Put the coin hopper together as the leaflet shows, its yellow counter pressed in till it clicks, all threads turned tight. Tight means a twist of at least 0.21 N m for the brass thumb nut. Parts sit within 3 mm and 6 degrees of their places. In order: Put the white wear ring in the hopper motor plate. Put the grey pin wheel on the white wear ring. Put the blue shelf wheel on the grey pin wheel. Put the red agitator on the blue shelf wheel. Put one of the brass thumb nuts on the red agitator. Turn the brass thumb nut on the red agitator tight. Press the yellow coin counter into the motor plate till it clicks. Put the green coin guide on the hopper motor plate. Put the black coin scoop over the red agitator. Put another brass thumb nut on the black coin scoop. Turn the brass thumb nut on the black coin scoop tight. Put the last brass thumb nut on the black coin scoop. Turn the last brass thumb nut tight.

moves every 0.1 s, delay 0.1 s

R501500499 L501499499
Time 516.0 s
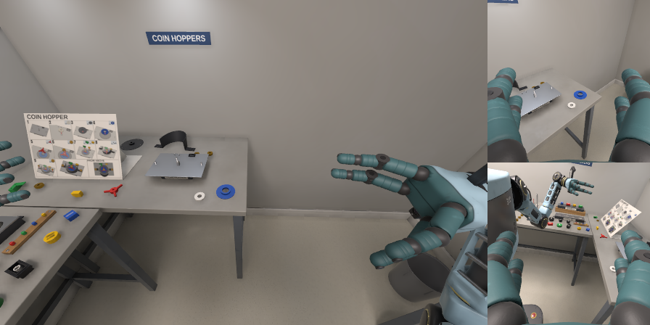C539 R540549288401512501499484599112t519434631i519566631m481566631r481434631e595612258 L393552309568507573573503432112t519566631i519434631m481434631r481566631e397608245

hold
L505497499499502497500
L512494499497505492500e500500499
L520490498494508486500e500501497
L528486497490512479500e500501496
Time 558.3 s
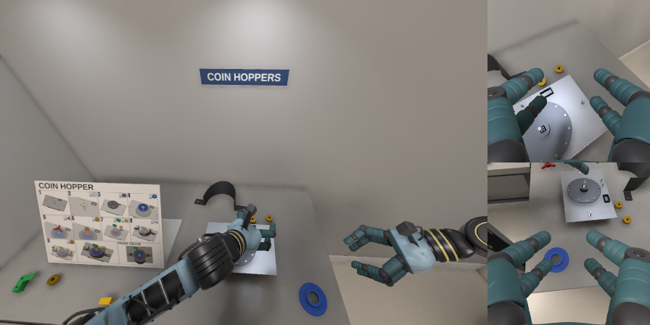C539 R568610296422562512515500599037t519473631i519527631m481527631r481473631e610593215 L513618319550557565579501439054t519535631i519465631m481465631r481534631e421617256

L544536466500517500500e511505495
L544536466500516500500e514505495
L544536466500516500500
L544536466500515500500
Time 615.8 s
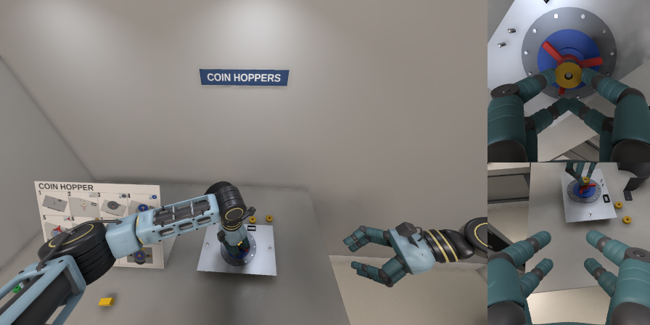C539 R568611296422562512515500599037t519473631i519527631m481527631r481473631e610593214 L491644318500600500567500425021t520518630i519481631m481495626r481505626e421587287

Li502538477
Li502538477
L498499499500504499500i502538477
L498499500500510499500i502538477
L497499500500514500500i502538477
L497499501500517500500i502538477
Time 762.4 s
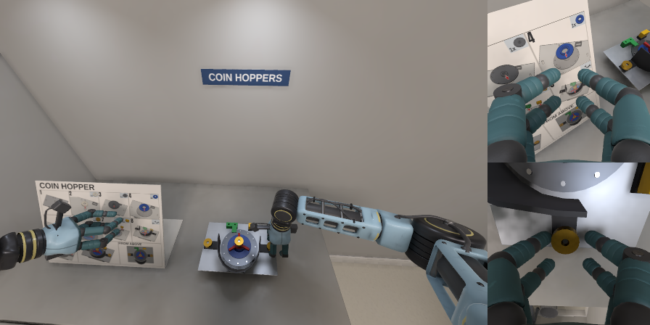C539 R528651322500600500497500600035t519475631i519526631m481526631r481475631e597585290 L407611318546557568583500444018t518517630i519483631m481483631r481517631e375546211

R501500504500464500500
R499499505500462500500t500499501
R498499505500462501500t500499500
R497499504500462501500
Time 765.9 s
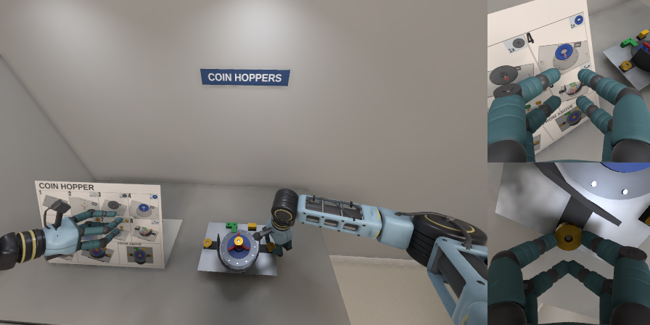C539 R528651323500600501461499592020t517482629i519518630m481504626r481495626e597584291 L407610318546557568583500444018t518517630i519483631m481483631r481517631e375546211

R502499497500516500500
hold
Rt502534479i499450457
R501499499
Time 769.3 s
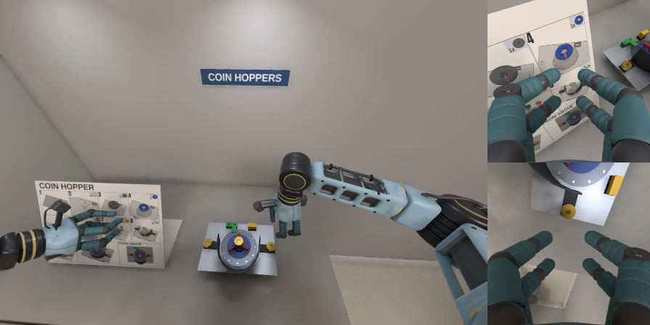C539 R529620322500600501481499598034t518475631i519525631m481525631r481475631e599574293 L407610318546557568583500444018t518517630i519483631m481483631r481517631e375546211

hold
hold
hold
hold
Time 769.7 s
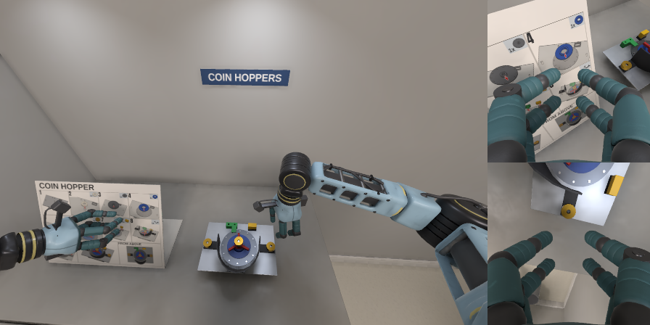C539 R529620322500600501481499598034t518475631i519525631m481525631r481475631e599574293 L407610318546557568583500444018t518517630i519483631m481483631r481517631e375546211

hold
hold
hold
hold
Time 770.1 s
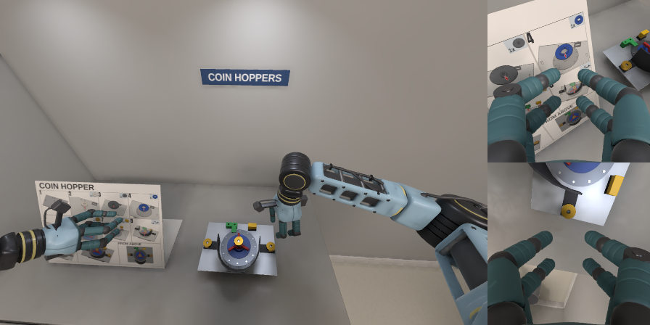C539 R529620322500600501481499598034t518475631i519525631m481525631r481475631e599574293 L407610318546557568583500444018t518517630i519483631m481483631r481517631e375546211

done
